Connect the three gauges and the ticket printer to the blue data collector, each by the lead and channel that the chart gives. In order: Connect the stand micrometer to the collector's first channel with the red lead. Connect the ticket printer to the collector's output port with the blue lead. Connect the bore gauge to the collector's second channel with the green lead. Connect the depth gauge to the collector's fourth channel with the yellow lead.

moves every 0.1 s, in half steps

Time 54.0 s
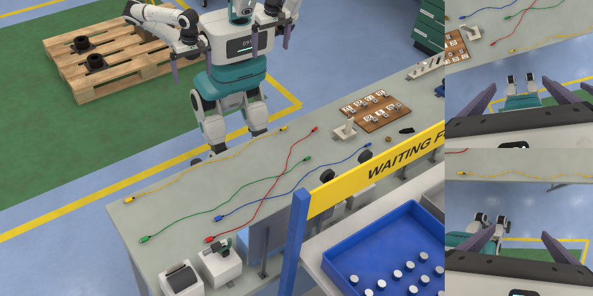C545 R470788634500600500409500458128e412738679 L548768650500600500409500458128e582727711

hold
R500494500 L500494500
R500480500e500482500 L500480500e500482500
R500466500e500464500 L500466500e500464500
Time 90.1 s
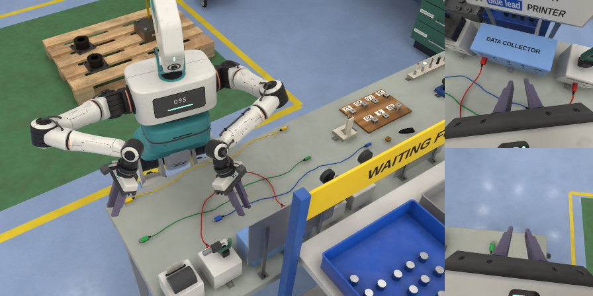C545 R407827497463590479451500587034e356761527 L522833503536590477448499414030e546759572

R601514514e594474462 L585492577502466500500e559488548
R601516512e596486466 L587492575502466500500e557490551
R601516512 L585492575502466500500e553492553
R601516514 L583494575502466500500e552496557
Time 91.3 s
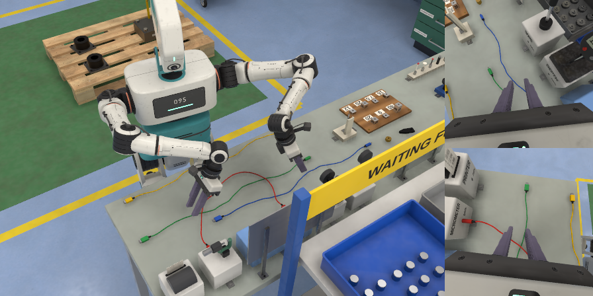C545 R475838505463591480451499587034e424763520 L578831553541591509523500403030e579761614

R601516512 L581500575502468500500e520516569
R597516510 L581500573502468498500e514514563
R577520507 L574500570502470498500e512518557
R550520505 L564500560500472500500e509520550
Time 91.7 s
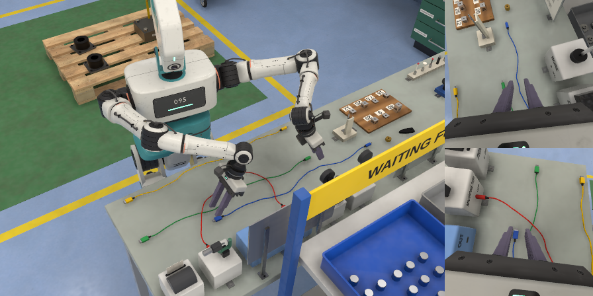C545 R493841508463591480451499587034e444770531 L594831568538591518543500410030e582765629

R524510501 L545498541500482500500e504512532
L523498521502490498500
R500500496 L508500507
R500500498 L502500502
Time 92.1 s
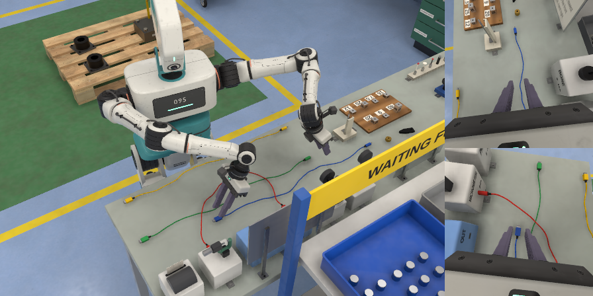C545 R496843508463591479451500587034e447772533 L601830573536591522551500414030e583767634

hold
hold
hold
R500526498500496500500
R500550500500492500500
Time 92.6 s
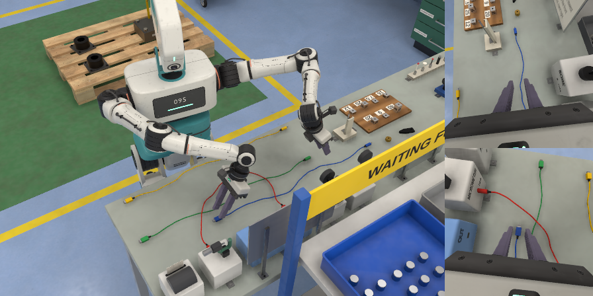C545 R496847508464591478449500586034e447773533 L601830574537590522551500414030e583767634

R500548500
R502534500500498500500
R500516500
hold
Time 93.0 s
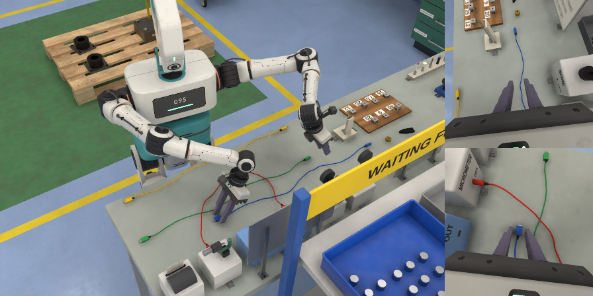C545 R496853508464591478448500585034e448777532 L601830574537590522551500414030e583767634

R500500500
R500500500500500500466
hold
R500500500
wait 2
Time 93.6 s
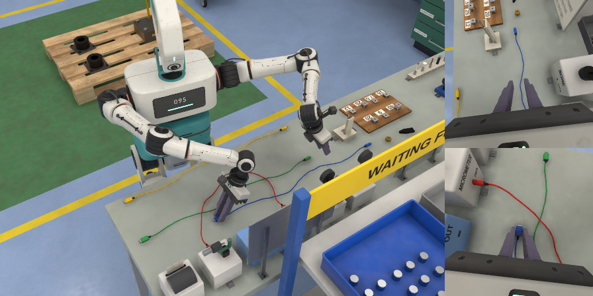C545 R496853508464591478448500585017e448777532 L601830574537590522551500414030e583767633

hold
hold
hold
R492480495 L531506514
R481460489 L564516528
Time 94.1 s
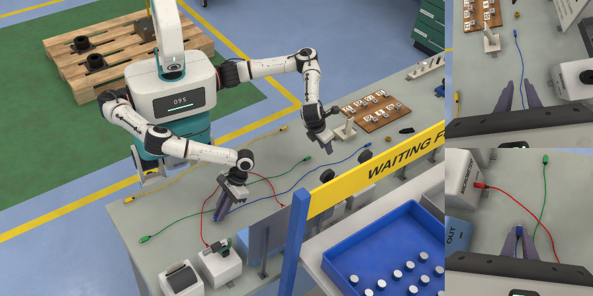C545 R495850507464591477448500585017e447775532 L605831576536590522551500414030e583768635

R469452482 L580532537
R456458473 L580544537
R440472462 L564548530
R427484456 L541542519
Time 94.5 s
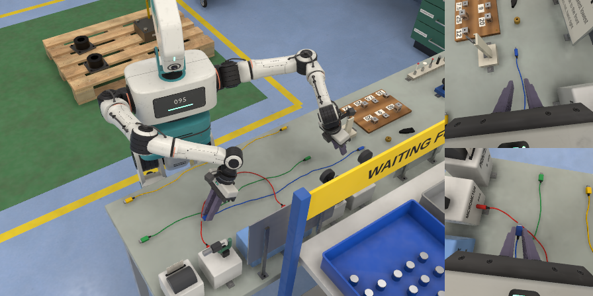C545 R484842500464591477447500585017e436768525 L621841583536591522551501414030e584774641

R423490453 L518524507
R425492455500502500500
R436494462 L500500500
R450498469
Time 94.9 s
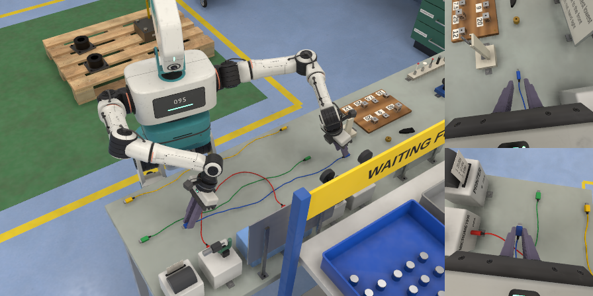C545 R468841491465591478448501586017e421765518 L622843583536590522551500414030e584775642

R460500474
R469500480
R481498489
hold
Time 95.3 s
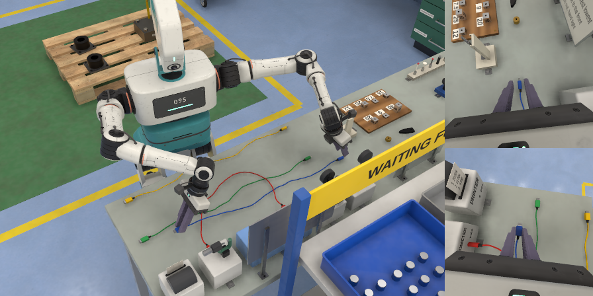C545 R463840488464591478448501586017e414765517 L622843583537590522551500414030e584775642

R500500500500500502500
hold
hold
hold
L496526496500502500500
